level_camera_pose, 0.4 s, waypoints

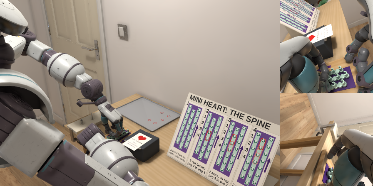R -218 800 1104, 42 75 51, -73 -6 68, 43, tips 13 15 151, 22 103 153, 9 54 93. L -162 789 1157, 2 100 -8, -86 6 50, 0, tips 22 -50 134, 29 -63 135, 9 -56 79. Camera 832, -2 44 90, 100 5 0
R445700526542575551427494568043t500500500i500500500m500500500 L459697539502600492414506550000t500500500i500500500m500500500

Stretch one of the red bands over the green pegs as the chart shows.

R446704526541576550427495568048t512495501i503501500 L457698541502600492411506545000t505482489i503515490m500500501
